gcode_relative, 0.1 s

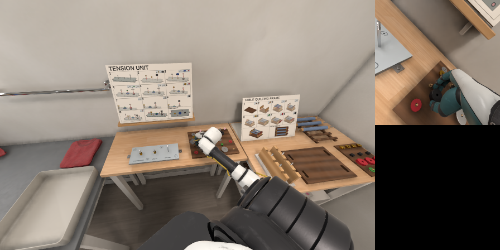R 436 -433 827, 0 0 -100, 96 -30 0, 28, tips 15 24 124, 24 66 126, 6 68 125, -10 40 65, -21 39 59. Base. Head -37 41. Camera 68 -55 1483, 59 -45 -67, -60 -80 1

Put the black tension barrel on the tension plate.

G91 G1 X0.5 Y0.8 Z6.9 A0.0 B0.0 C0.0 S12.7
M100 (index) 0.4 -2.1 -0.1
